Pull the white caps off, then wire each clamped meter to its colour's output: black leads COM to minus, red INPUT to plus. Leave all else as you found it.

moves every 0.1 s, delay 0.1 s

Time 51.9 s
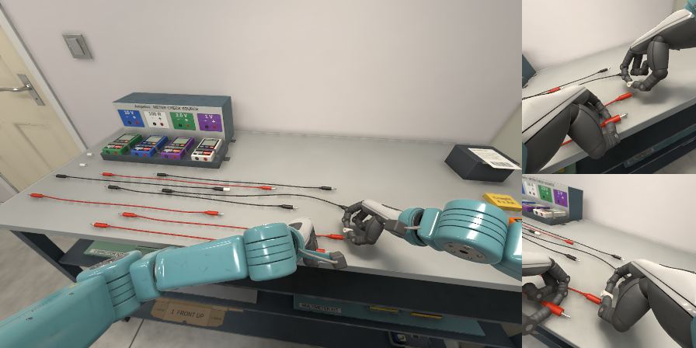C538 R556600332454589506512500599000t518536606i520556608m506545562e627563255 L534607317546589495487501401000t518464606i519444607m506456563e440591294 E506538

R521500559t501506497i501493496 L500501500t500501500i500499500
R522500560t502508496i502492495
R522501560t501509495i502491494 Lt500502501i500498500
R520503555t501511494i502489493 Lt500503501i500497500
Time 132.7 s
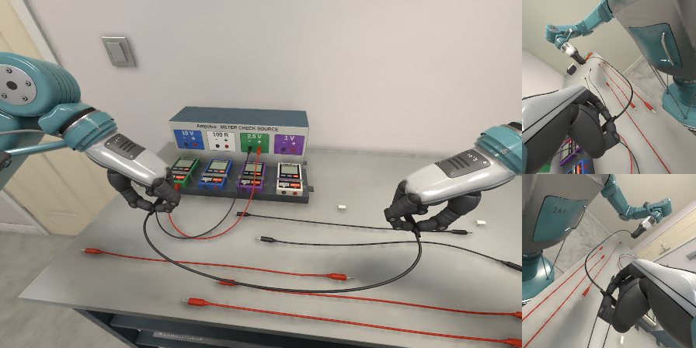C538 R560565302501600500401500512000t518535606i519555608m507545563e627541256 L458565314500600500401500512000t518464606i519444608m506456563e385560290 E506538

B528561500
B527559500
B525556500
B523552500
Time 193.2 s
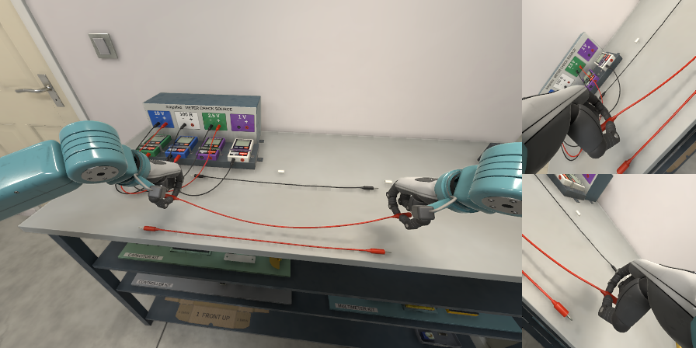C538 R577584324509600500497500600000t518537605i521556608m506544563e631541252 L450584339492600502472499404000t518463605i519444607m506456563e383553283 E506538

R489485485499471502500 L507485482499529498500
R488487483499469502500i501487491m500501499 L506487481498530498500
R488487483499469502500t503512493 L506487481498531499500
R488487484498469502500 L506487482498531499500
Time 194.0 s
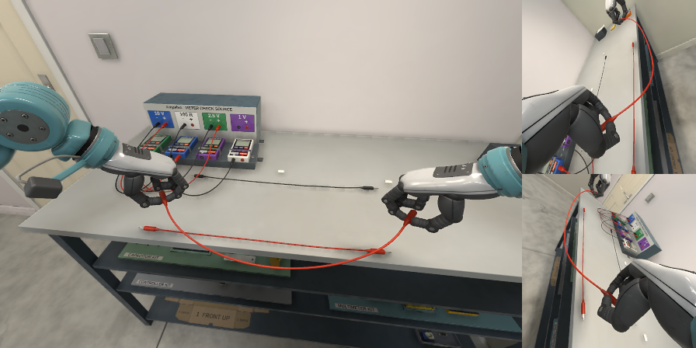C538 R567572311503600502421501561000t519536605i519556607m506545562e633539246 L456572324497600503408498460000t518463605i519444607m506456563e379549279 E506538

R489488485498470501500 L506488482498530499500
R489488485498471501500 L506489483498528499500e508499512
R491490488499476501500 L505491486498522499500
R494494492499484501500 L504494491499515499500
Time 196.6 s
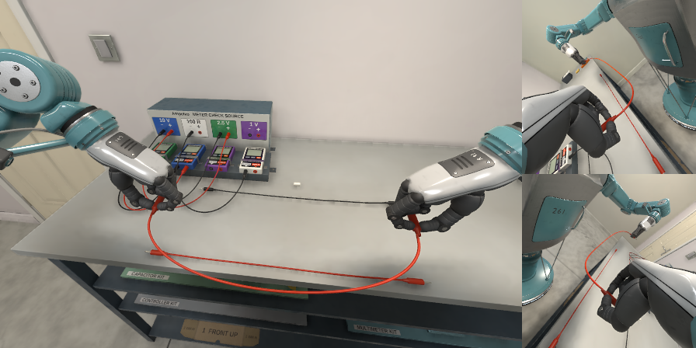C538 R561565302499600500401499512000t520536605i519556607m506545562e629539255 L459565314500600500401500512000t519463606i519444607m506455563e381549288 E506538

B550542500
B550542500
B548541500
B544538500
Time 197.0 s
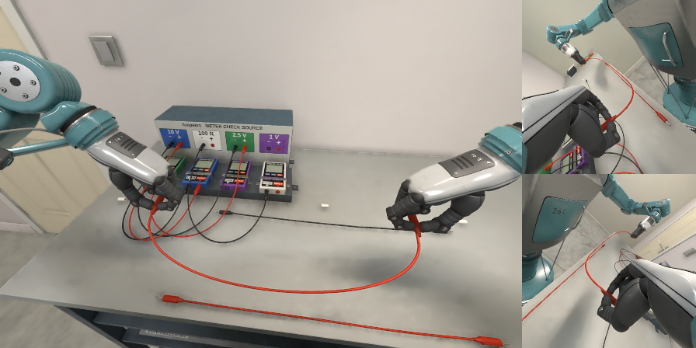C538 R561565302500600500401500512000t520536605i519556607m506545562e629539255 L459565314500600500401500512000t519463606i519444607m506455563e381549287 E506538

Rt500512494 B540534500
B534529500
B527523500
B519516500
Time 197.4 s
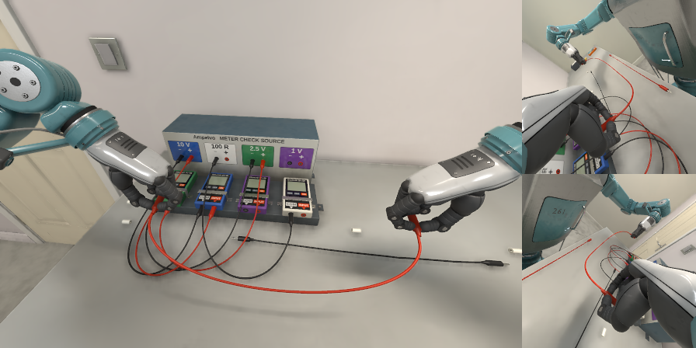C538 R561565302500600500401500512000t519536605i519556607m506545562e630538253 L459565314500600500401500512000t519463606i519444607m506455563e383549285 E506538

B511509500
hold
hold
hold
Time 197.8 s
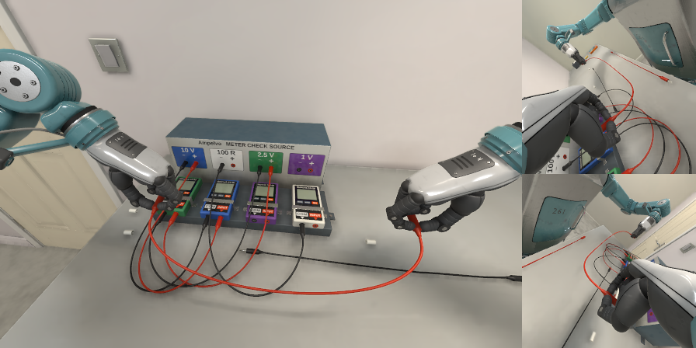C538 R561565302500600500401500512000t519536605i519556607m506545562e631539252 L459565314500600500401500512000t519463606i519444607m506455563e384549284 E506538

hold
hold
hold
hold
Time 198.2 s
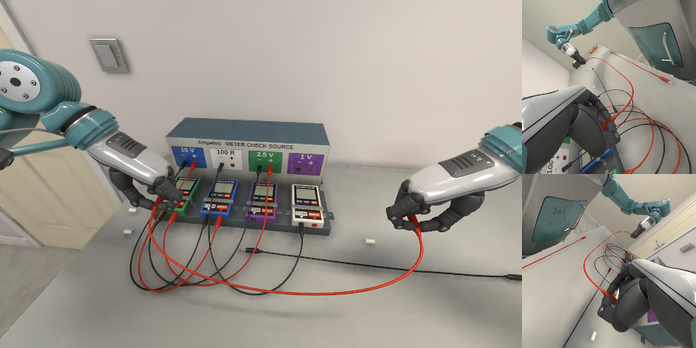C538 R561565302500600500401500512000t519536605i519556607m506545562e631539252 L459565314500600500401500512000t519463606i519444607m506455563e383549284 E506538

hold
hold
hold
hold
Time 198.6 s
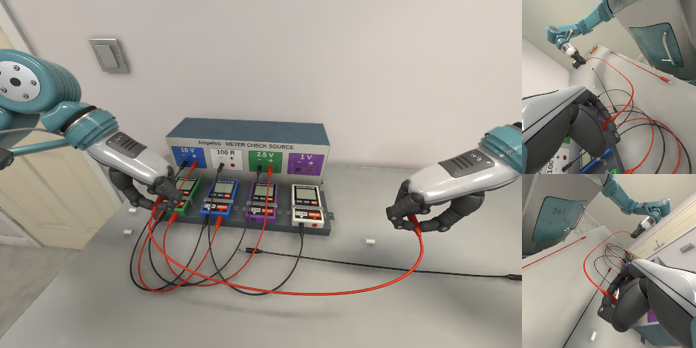C538 R561565302500600500401499512000t519536605i519556607m506545562e631539252 L459565314500600500401500512000t519463606i519444607m506455563e383549284 E506538

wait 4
R497502501500500502500 L502501503500500502500
R482516506499497510500 L515509520499502513500
R466531512498494518500 L528518538498504524500
R460539516498494520500 L535522549498504527500
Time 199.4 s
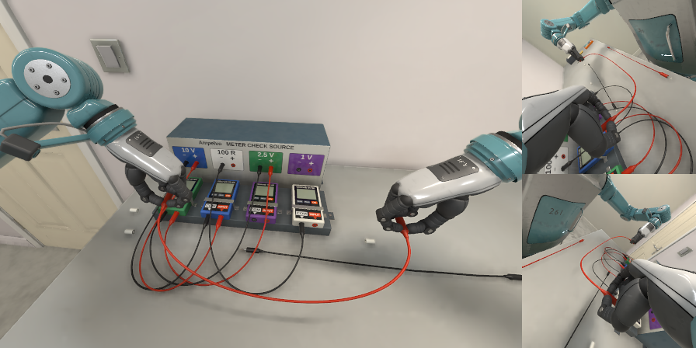C538 R553571305486599498401487508000t519536605i519556607m506545562e630543255 L464569322483599499402484515000t519463606i519444607m506455563e395548296 E506538

R460537516499496518500 L533521552498504524500
R463533513500497513500 L529518552499503518500t500489494i503514490
R468531513500498509500e485520519 L526516553500502512500
R475529513500499505500e486515517 L520516549501501506500
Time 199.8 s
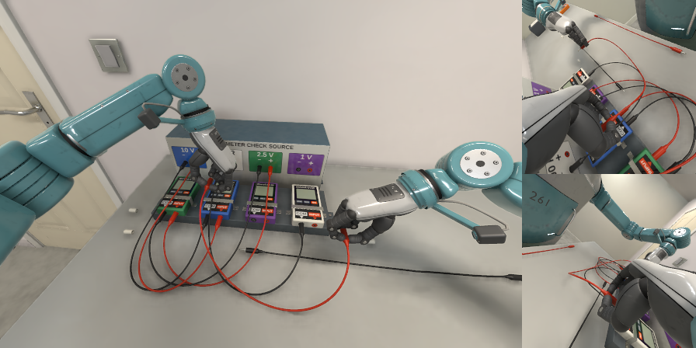C538 R537586311467594496406467503000t519536605i519556607m506545562e624554263 L476576344457590497411459520000t518463606i519444607m506455563e424544310 E506538

R481526512 L515515543
R488521511 L510515533
R494517510t500512495i503487491 L507514523
R498512507 L503511514
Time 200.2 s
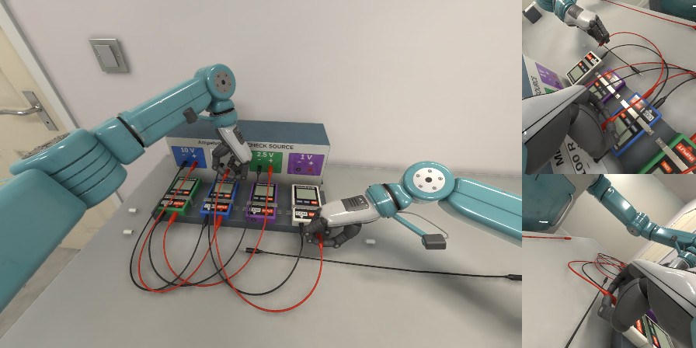C538 R531596316466594495406466503000t518536605i519556607m506545562e619559268 L481583358456590498412457520000t518463606i519444607m506455563e440542312 E506538

R499507504 L501507507
R500503502
hold
hold
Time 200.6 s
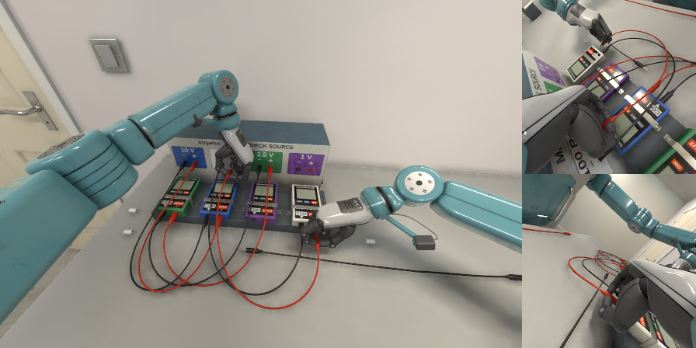C538 R531597317466594496406466503000t518536606i519556607m506545562e618560269 L481584359456590498412457520000t518463606i519444607m506455563e442543312 E506538

hold
hold
hold
L501501500
R500500499 L501501499
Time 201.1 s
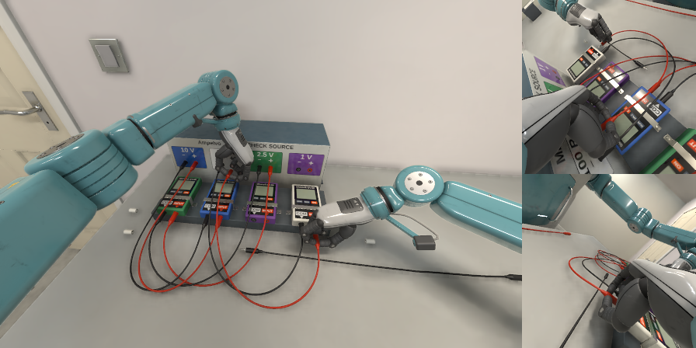C538 R531597317466594496406466503000t518536606i519556607m506545562e619560269 L481584359456590499412457520000t518463606i519444607m506455563e441543312 E506538

hold
hold
hold
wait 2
R501500501499502500500 L500499501502498500500
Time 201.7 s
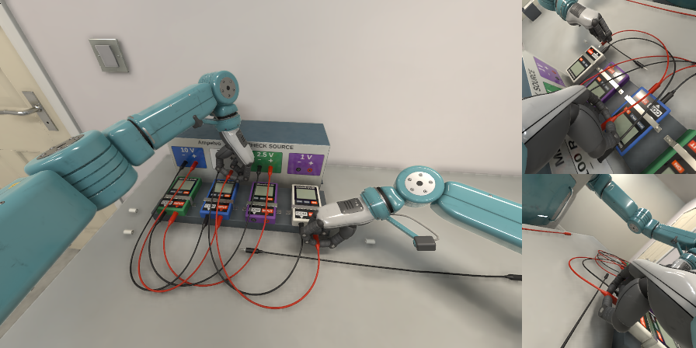C538 R531597316466594496406466503000t518536606i519556607m506545562e619560269 L481585359456590499412457520000t518463606i519444607m506455563e441543312 E506538

R501500503497506500500 L500499503505493500500
R501500504496507501500 L500499505506492500500
R500500505 L500500505504496500500
R501500505 L500501505503500500500
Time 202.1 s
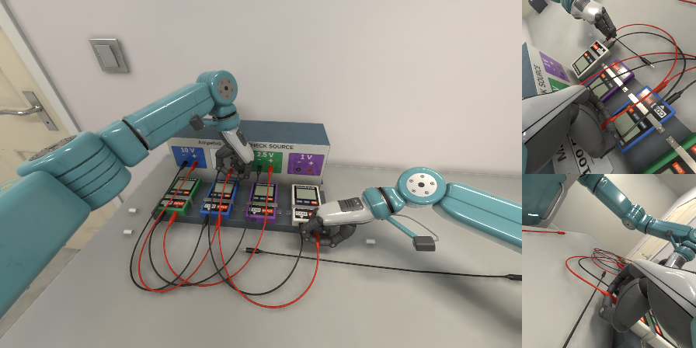C538 R532597318465593495407465511000t518536606i519556607m506545562e619560268 L481584361456590501411456510000t518463606i519444607m506455563e438543312 E506538

R501500505 L500501505503501500500
R500500505 L500500505504502500500
R500500505 L501499504505503499500e494497500
R501500504 L501499503505503499500
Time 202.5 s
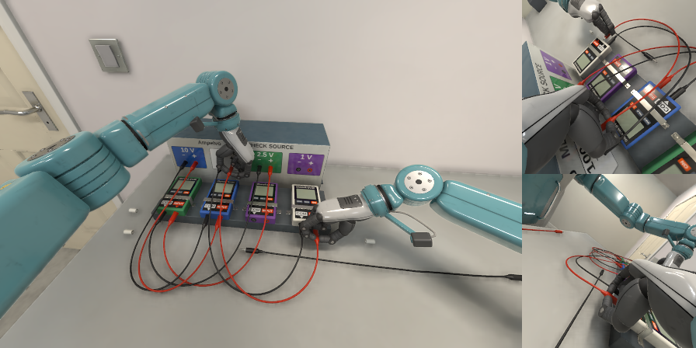C538 R532597320465593494407465511000t517536606i519556607m506545562e618560270 L481584363457590507411456510000t518463606i519444607m506455563e437543312 E506538

L501499503
R501500503 L501499503502500500500
L501499502501500500500
L500499502
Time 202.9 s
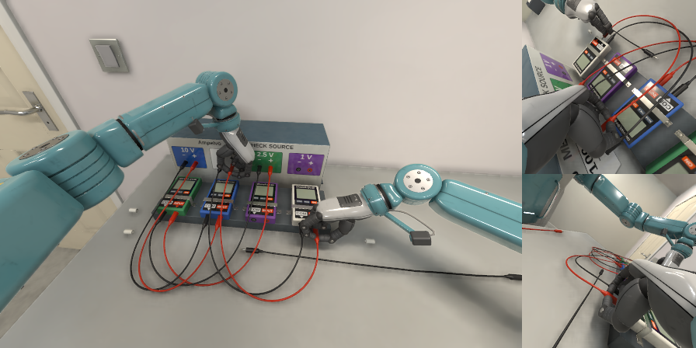C538 R532597320465593494407465511000t518537606i519556607m506545562e618560270 L482584364457590511411456509000t518463605i519444607m506455563e436543312 E506538

hold
Lt502489495
hold
hold
R501499504 L500499504501500500500
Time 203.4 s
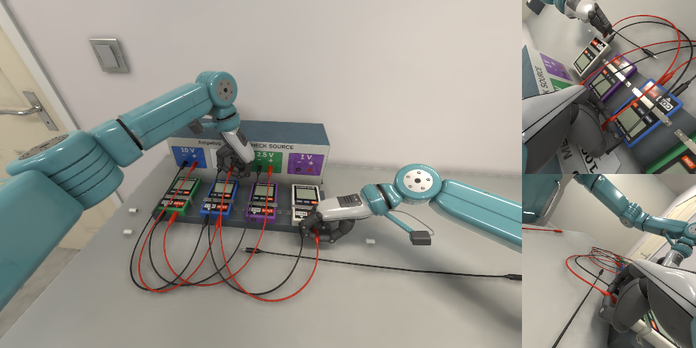C538 R532597320465593494407465511000t518537606i519556607m506545562e618560270 L481584364457590511411456510000t519463606i519444607m506455563e436543312 E506538

R501499507500501500500 L500499507502501499500
R502500510 L500499509503501499500
R502500509500501500500 L500500509503501499500
R502499510500502500500 L500499510504502500500
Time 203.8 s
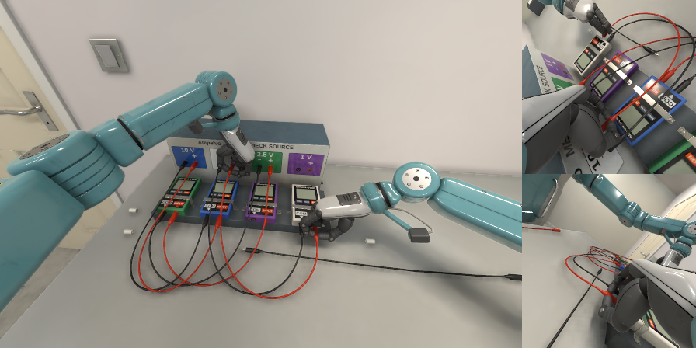C538 R532597322465593494407465511000t518537606i519556607m506545562e617560271 L482584366458590514411456510000t519464606i519444607m506455563e436543312 E506538

R503500513 L500499513504502500500
R503500513 L500499512503501499500
L499500509
Lt499487493i502513492
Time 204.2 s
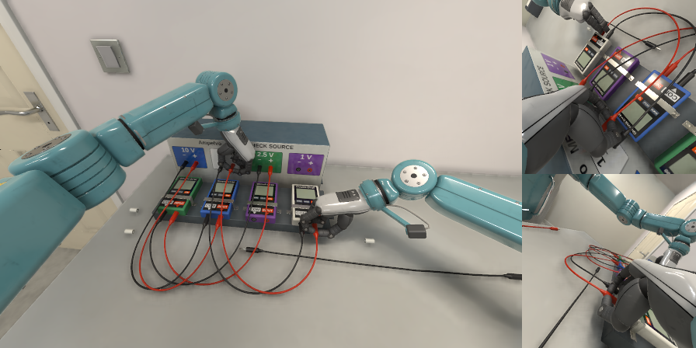C538 R532597324465593494407466512000t519537606i519556608m506545562e616561272 L482584368459589518411457511000t521463606i519444607m506455562e437543313 E506538

hold
hold
R502500506 L499500506
R502500504 L499500503
R502500502 L498500501
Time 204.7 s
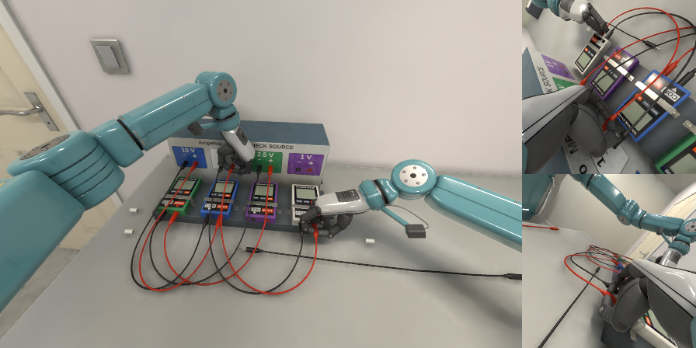C538 R532597324465593495407466512000t519537606i519556608m506545562e617561272 L482584368459589518411457511000t520463605i519443608m506455563e436543312 E506538

R502500500t499511494e502495499 L498500498t500488493i503512492
Rt500505498i502493496 Lt500494497i501506496
Rt501500500i500499500 Lt501500500i500501500
Rt501499500i500501500 Lt501501500i500499500
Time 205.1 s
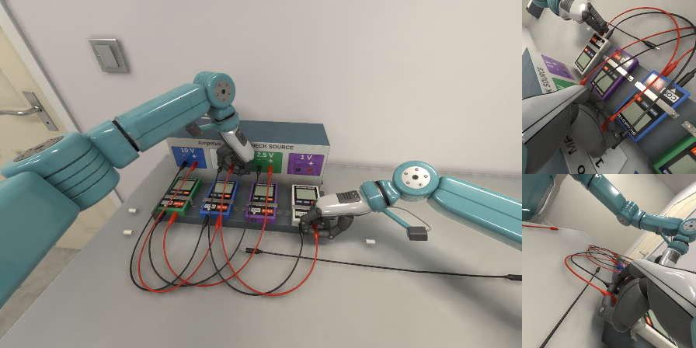C538 R532597323465593495407466513000t518537606i519556608m506545562e617559271 L482584366459589519410457510000t519463605i518443608m506455563e434543312 E506538

Rt500498500i499502500 Lt501502501i500499500
Rt500497501i499502499 Lt501503500i500498499
Rt500496500i499503499 L499500500t501504500i500497499
R501493496499501499500t499496500i499505499m500499505 L498493495500499500500t499506502i499495500m500501505
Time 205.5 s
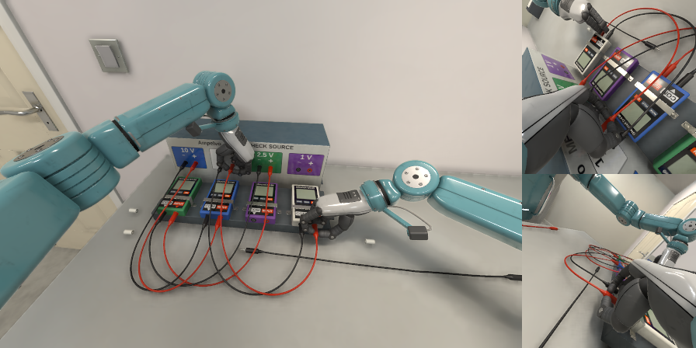C538 R533597323465593495407465513003t519534607i518559608m506545562e617559271 L481584366459589518410457510003t520466606i518440608m506455563e434543312 E506538

R501481489499503499500t499499500i500503500m500499506 L496482488501497499500t498502500i499497500m500501506
R507476487499509498500t499498500i500504500 L491478483502492498500t498502500i499495500m500500506
R516479491499516496500m500500506 L485483482503485496500i500498500m500500506
R526484497498522494500i500501500m500500505 L479491484503478494500i500499500m500501505
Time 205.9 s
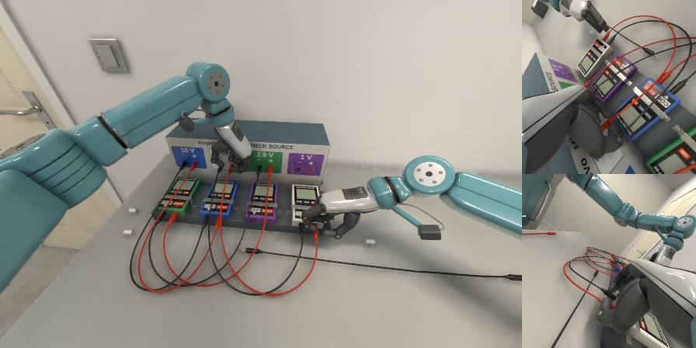C538 R535590320467594497408468522008t518531606i518564607m506544568e623553265 L479578361459590517409458501009t518469606i518435608m506456569e425542310 E506538

R532488501497527493500t500498500m500499505 L475497486504472492500t499501500m500501504
R534491503496530493500 L472499486505469491500m500500503e456506483
R535491504496532492500m500500502 L471500486505469492500e457504480
R535491504496532492500 L471501486505469492500m500500501
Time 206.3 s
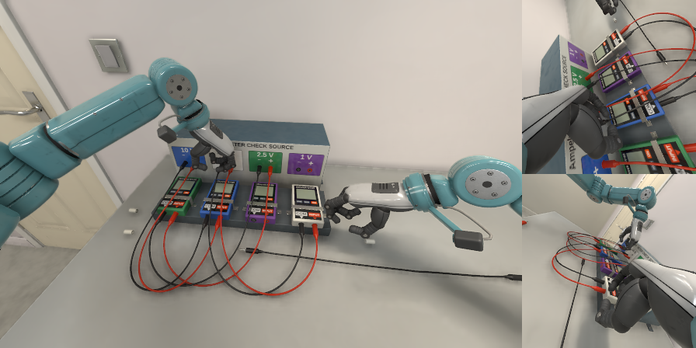C538 R551585320479598505425481563010t518529606i518564607m506543574e630545253 L466576354466594507414472457010t517470606i518435608m506456574e406545303 E506538

R535491505496532492500 L472501485505469491500
R536491505496532492500 L472500485505469491500
R536491505496532492500 L471500485505469492500
R535491505497531492500e501491497 L471500485505469492500
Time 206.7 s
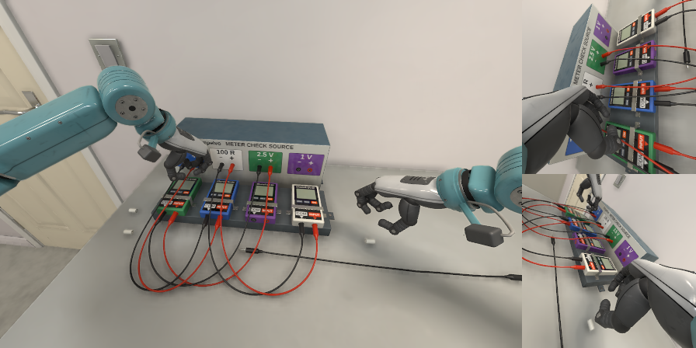C538 R565581322491599506454491589010t518529606i518564607m506544574e633541247 L456576348475597501436484425010t517470606i518435608m506457574e392547293 E506538

R535491505497531491500e498489503 L471500485505469491500
R535491505496532491500 L471500485505469491500
R535491506496532492500 L472500485505469492500
R526494505497523494500 L479501489504477494500
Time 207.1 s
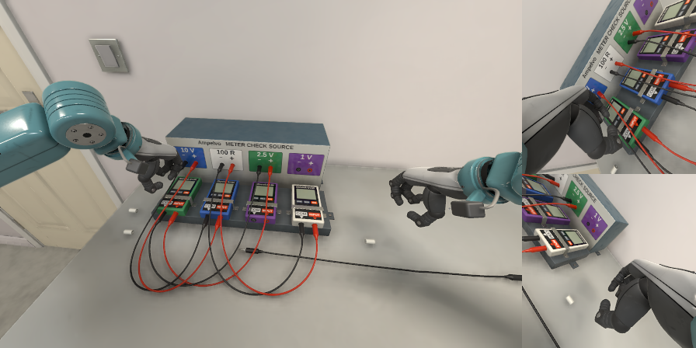C538 R580578324505600502498498600010t518529606i518564607m506544574e632538249 L444577342487599500474497404010t517470606i518435608m506457574e381547282 E506538

R512498502498511496500 L490501495501489497500
hold
hold
hold
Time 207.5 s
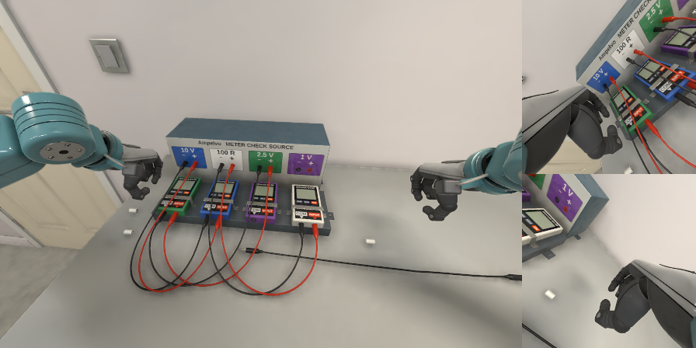C538 R585577324509600499514500599010t518529606i518564607m506544574e631537251 L440577340492600501489500401010t517470606i518435608m506457574e380547280 E506538

hold
hold
R499501500
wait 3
B497498500
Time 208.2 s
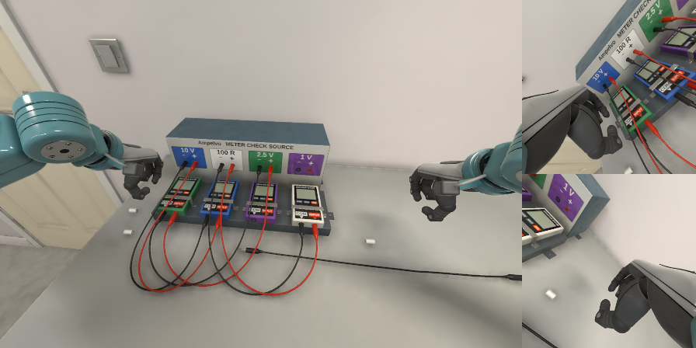C538 R585577324510600498513500599010t518529606i518564607m506544574e631537251 L440577340491600501489500401010t517470606i518435608m506457574e380547280 E506538

B490494500
L501499499 B481489500
B471484500
B462479499
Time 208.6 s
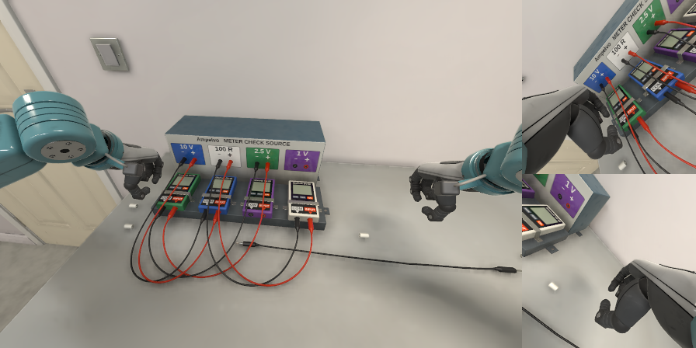C538 R585577324510600498513501599010t518529606i518564607m506544574e631537251 L440577340491600500489499401010t517470606i518435608m506457574e380547280 E506538

B456475499
B450471500
B446469500
B444468500
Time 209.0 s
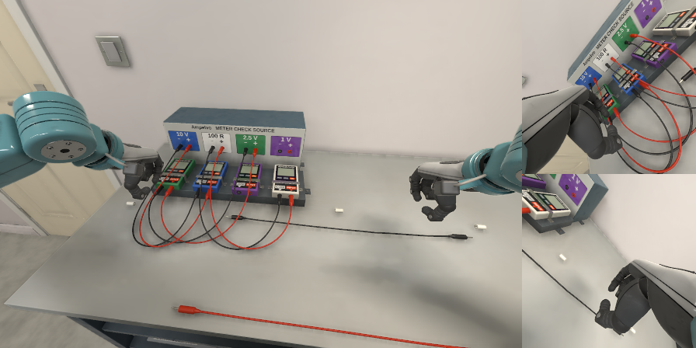C538 R585577324510600498513500599010t518529606i518564607m506544574e631537251 L440577340491600500489499401010t517470606i518435608m506457574e380547280 E506538

B443468499
B443468499
B446469500
B450471500
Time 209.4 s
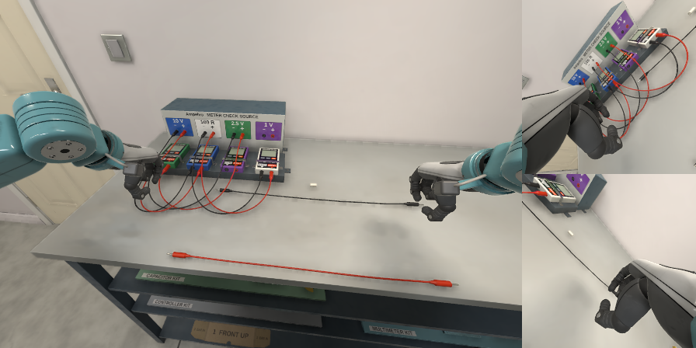C538 R585577324509600499513500599010t518529606i518564607m506544574e631537251 L440577340491600501489500401010t517470606i518435608m506457574e380547280 E506538

B456475500
B463479499
B470483499
B479488500
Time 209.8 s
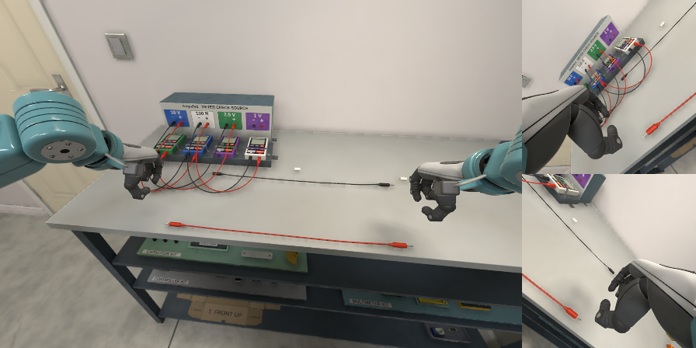C538 R585577324509600499513500599010t518529606i518564607m506544574e631537251 L440577340491600501489500401010t517470606i518435608m506457574e380547280 E506538

B489494500
R499500502500500500500 L499501502500500500500
hold
hold
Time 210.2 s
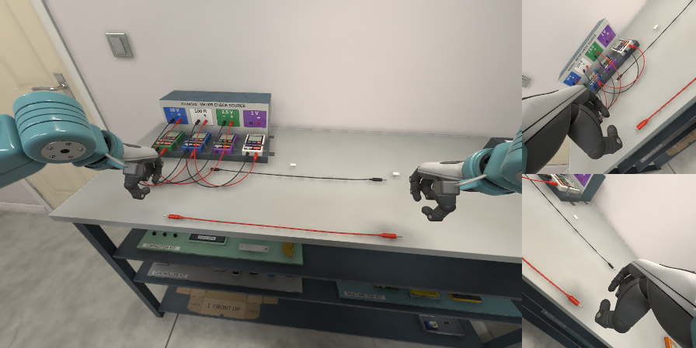C538 R585577324509600499513500599010t518529606i518564607m506544574e631537251 L440577340491600501489500401010t517470606i518435608m506457574e380547280 E506538

hold
hold
hold
R500521502500499500500 L501521503
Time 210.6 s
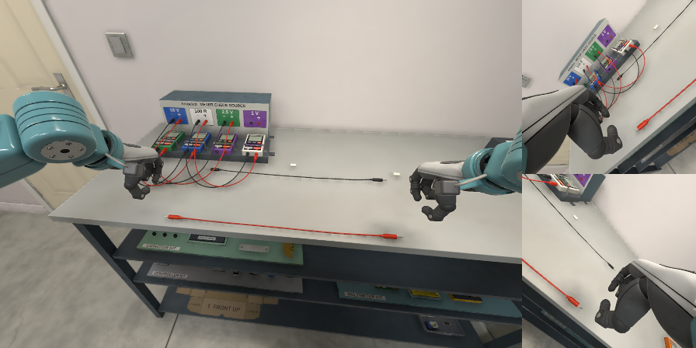C538 R585577324509600499513500599010t518529606i518564607m506544574e631537251 L440577340491600501489500401010t517470606i518435608m506457574e380547280 E506538

R500541503500498500500 L502541506
R500547503 L502547507500501500500
R500539502500498500500 L501539506
R500527501 L501528504
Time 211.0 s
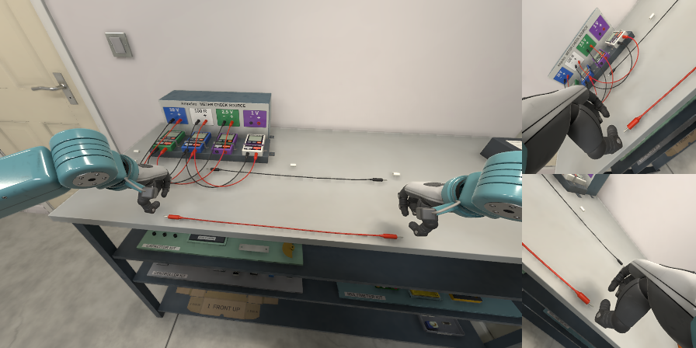C538 R585594325510600499511500599010t518529606i518564607m506544574e631543251 L441593343491600501488500401010t517470606i518435608m506457574e380553279 E506538

R500517501 L501518502
R500508501 L501508501
hold
L500500500
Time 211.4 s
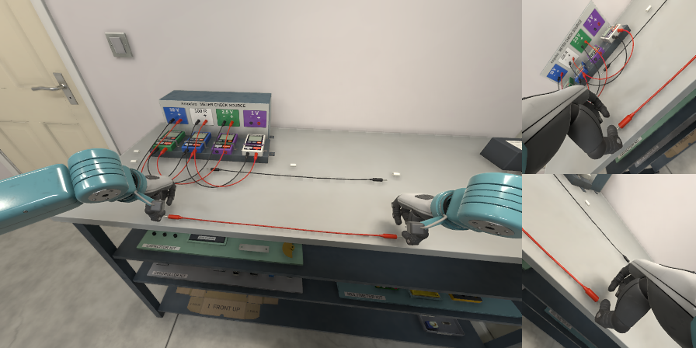C538 R585598326510600499510500599010t518529606i518564607m506544574e631545251 L441598343491600501488500401010t517470606i518435608m506457574e380555279 E506538

hold
R500500500
hold
R500500501
R500499501 L499500501
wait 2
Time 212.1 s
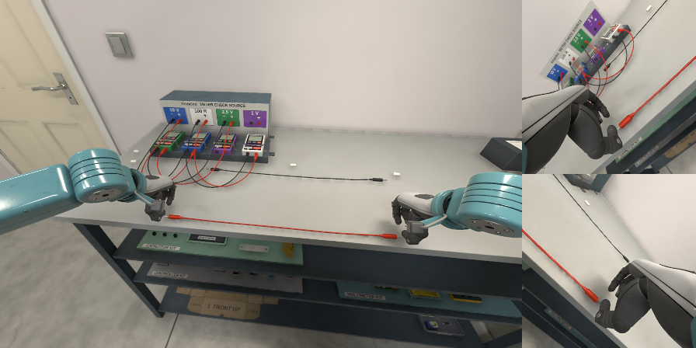C538 R585598326509600499510500599010t518529606i518564607m506544574e631545251 L441598344491600501488500401010t517470606i518435608m506457574e380555279 E506538

hold
R491510501500500501500 L509508499
R484518501 L517517498
R485520501e495505511 L515519498
R491515501501500500500t500503500i500498500 L509515498t500498500i500503500
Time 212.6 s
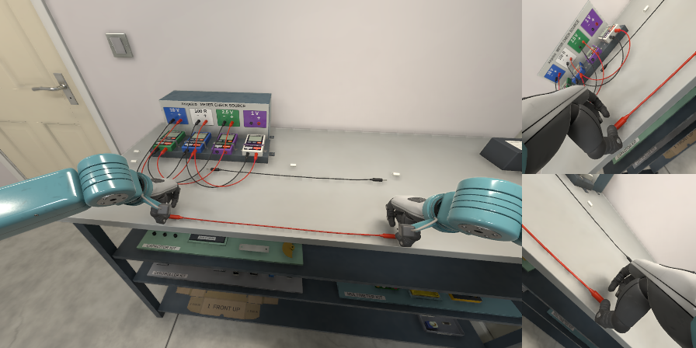C538 R581603326509600499510500599010t518529606i518564607m506544574e629547255 L445603343491600501488500401010t517470606i518435608m506457574e383558281 E506538

R496509500t499505500i500495500 L504509499t500496500i500505500
R499505499
R500502500t500503500i501495500 L500501500t500497500i500505500
Rt500502500i500496500 L499501500i500505500
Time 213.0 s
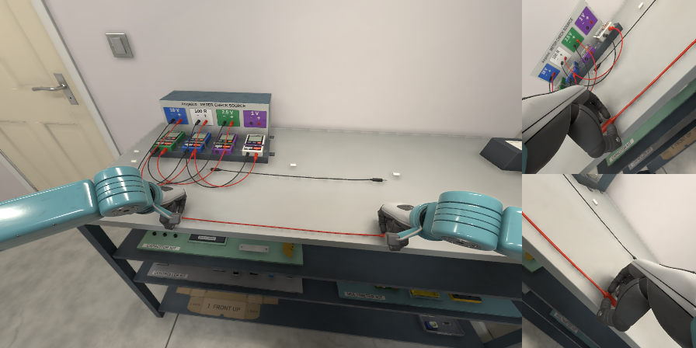C538 R579606327509600500510500599004t517533606i518560608m506544574e629548256 L447606343491600501488500401004t517467606i518439608m506457574e384560282 E506538

Lt500498500
R500501500i499500500 Lt500498500i500502500
Rt501502498i501496498m500500499 Lt500500499i500502498
Rt501508495i502491495m500500497 L500501500t501495497i501507496m500500497
